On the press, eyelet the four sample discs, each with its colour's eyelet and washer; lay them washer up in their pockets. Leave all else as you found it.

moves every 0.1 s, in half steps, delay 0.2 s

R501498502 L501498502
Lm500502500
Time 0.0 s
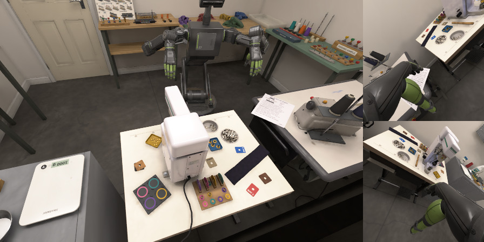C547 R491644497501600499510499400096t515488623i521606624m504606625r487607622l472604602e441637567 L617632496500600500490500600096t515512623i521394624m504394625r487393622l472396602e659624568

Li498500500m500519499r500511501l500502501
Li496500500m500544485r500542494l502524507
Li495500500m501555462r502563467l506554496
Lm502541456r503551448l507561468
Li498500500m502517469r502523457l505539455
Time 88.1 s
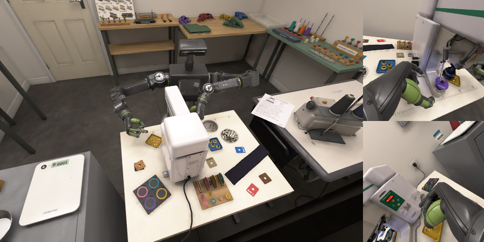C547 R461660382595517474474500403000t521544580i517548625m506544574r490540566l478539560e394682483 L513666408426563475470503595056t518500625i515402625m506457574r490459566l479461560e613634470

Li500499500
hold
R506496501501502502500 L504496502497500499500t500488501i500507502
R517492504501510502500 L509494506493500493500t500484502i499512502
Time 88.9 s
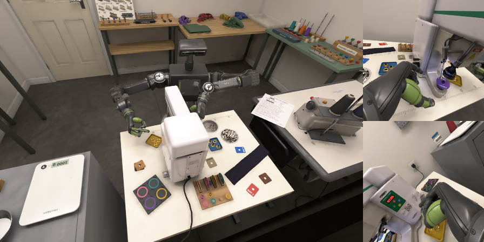C547 R464659382593517468467500405000t521544580i517548625m506544574r490540566l478539560e394681483 L514666409430565472470509595052t515498625i515406626m506457574r490459566l479461560e613633471

R555472508500534500500 L519488519475496475500t500489500i500511500
R556470510500536500500 L520486521474496474500t500491500i500511500
R554472507498536501500 L520488521475496475500t500491500i500512500e491470520
R547478499497528499500 L520488521475496475500t500491500i500513500
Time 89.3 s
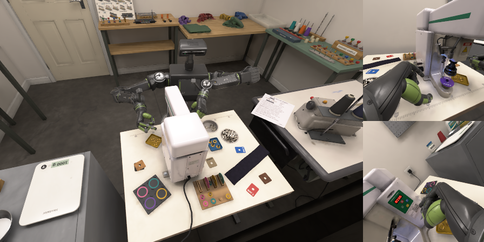C547 R474654383584518448447500415000t521544580i517548625m506544574r490540566l478539560e398681476 L518664412442570459471528591032t515485625i515419626m506457574r490459566l479461560e612629474

R535488492500516500500 L518488522475498475500t500490500i500513500
R521494492 L518488522476498473500t500491500i500507500
R508496495500502500500 L520488521476496473500t500495499i500504499
R502498499 L518490522475496475500i500503499
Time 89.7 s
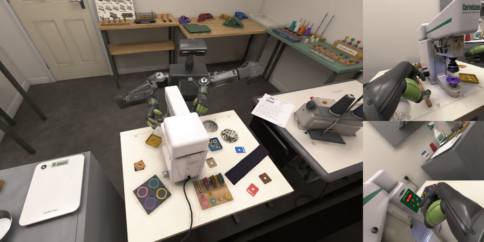C547 R483650383572517432431500427000t521544580i517548625m506544574r490540566l478539560e408682463 L523661416457571445476550583013t515474625i515435626m506457574r490459566l479461560e611623477

L519490519476496477500t500498500i500501500e486478516
L517490515481498481500
L512494511486498485500
L506496506
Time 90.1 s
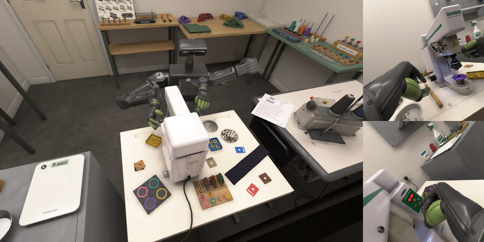C547 R484650382571517432431500428000t521544580i517548625m506544574r490540566l478539560e409682461 L527659419472567431485568572005t515468624i516440625m506457574r490459566l479461560e608619481

L502498503498500497500
hold
hold
hold
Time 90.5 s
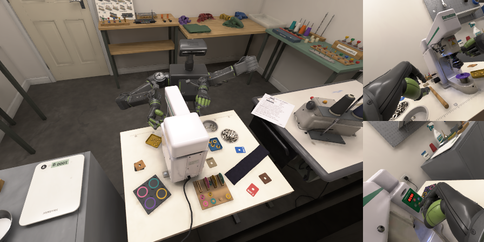C547 R484650382571517432431500428000t521544580i517548625m506544574r490540566l478539560e409682461 L529658421477564427490573567004t515467625i515439626m506457574r490459566l479461560e607617482

hold
L502500499
R502498499
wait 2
R501498502
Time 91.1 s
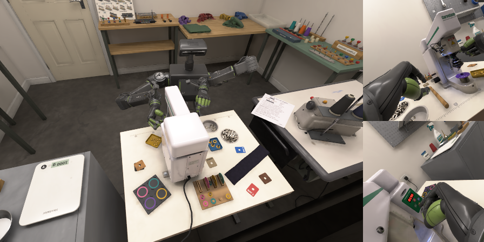C547 R484650382571517432431500428000t521544580i517548625m506544574r490540566l478539560e409682461 L529658421477564427490573567004t515467625i515439626m506457574r490459566l479461560e607617482

hold
R502498499
R507498493
R511500488
R513500487
R513498487
R518498484
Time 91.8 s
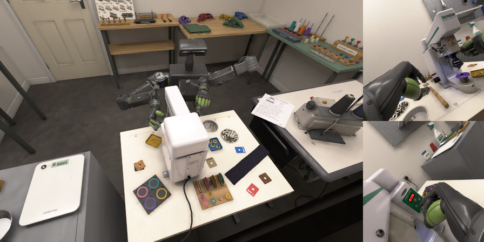C547 R485650380571517432431500428000t521544580i517548625m506544574r490540566l478539560e411682460 L529658421477564427490573567004t515467625i515439626m506457574r490459566l479461560e607617482

R518498484
R519498488
R516498495i499504501
R508496505
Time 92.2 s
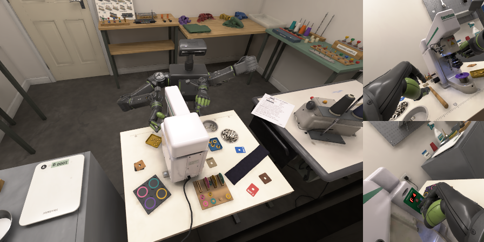C547 R487650378570517431430500428000t521544580i518545624m506544574r490540566l478539560e413683458 L528658421477564427490573567004t515467625i515439626m506457574r490459566l479461560e607617482

R500498512 L503500498
R498498508i499504501
hold
hold
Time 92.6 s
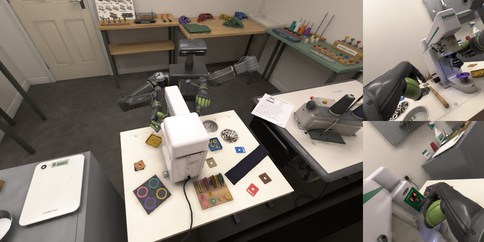C547 R487650379571517432431500428000t521544580i517548624m506544574r490540566l478539560e413683458 L529658421477564427490573567004t515467625i515439626m506457574r490459566l479461560e608617482

hold
hold
Ri500502501
R499498503i500501500
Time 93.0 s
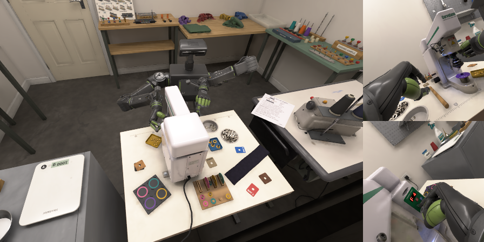C547 R487650379571517432431500428000t521544580i517547624m506544574r490540566l478539560e412683459 L529658420477564427490573567004t515467625i515439626m506457574r490459566l479461560e607617482

hold
hold
hold
R488498515i500502501
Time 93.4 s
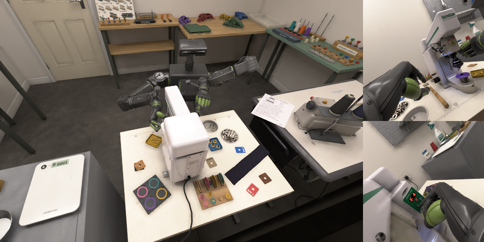C547 R487650379571517432431500428000t521544580i518546624m506544574r490540566l478539560e412683459 L529658421477564427490573567004t515467625i515439626m506457574r490459566l479461560e607617482

R469500526501496502500
R446506531502488503500
R428514528503480505500e427488590
R413522526506472506500
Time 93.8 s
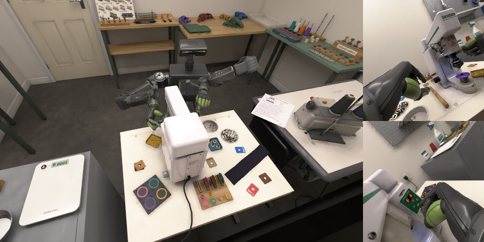C547 R482651383572518434432500426000t521544580i518547624m506544574r490540566l478539560e409683462 L529658420477564427490573567004t515467625i515439626m506457574r490459566l479461560e607617482

R408526529507468507500
R414528540505468508500
R423530550504470507500
R437532561504474507500
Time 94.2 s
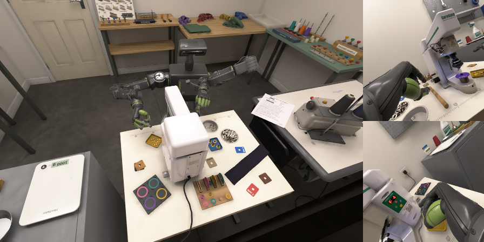C547 R463657389583525450449500414000t521544580i518548625m506544574r490540566l478539560e393679484 L529658421477564427490573567004t515467625i515439626m506457574r490459566l479461560e607617482

R446532569503478508500
R454538574503480508500
R456546572504480510500
R465558564504480514500
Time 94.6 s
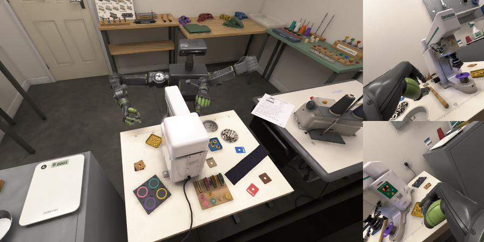C547 R449665403589531467465500406000t521544580i518548625m506544574r490540566l478539560e386671507 L529658421477564427490573567004t515467625i515439626m506457574r490459566l479461560e608617482

R477572557503480520500
R493586542504482526500
R505592527506484529500
R515598517507486531500
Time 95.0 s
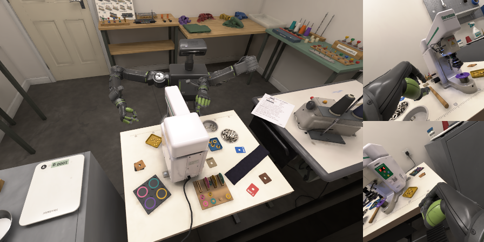C547 R442679417589542479477499403000t521544580i518548625m506544574r490540566l478539560e386665523 L529658421477564427490573567004t515467625i515439626m506457574r490459566l479461560e608617482

R520598509506490532500
R520598506504490533500
R521598508504490533500e498510471
R521598508506492532500
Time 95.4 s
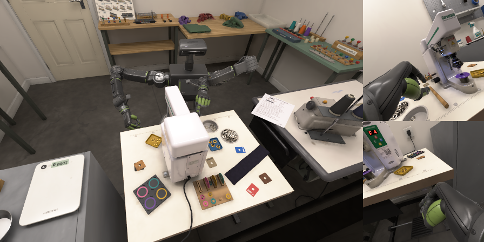C547 R444702421578561489487499401000t521544580i518548625m506544574r490540566l478539560e386665523 L529658421477564427490573567004t515467625i515439626m506457574r490459566l479461560e607617482

R523598507503492531500
R523596507500490531500
R526600507499490529500
R528598506497490525500
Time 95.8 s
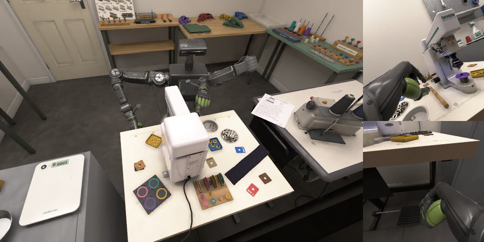C547 R448724422562578495494498400000t521544580i518548625m506544574r490540566l478539560e386667516 L529658421477564427490573567004t515467625i515439626m506457574r490459566l479461560e607617482

R530598507494488525500
R530598507493488526500
R532598506493488526500
R532598506493488523500
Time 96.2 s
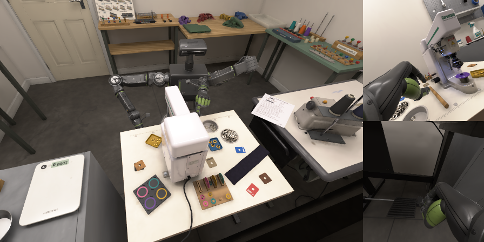C547 R454746424547588497503495400000t521544580i518548625m506544574r490540566l478539560e386675507 L529658421477564427490573567004t515467625i515439626m506457574r490459566l479461560e607617482

R532596506492488521500
R530598507491488524500
R533598508491488524500
R534596505492488521500e534576472
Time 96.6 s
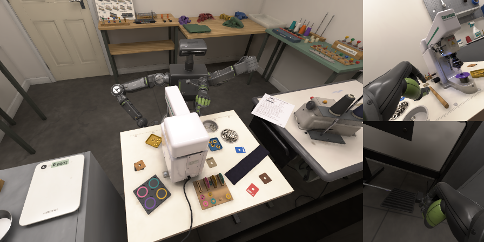C547 R460769426532595496513491401000t521544580i518548625m506544574r490540566l478539560e390688498 L529658421477564427490573567004t515467625i515439626m506457574r490459566l479461560e607617482

R533596500492488521500e540576473
R538594493493490519500e547578473
R544594484495492515500
R547586473496496509500
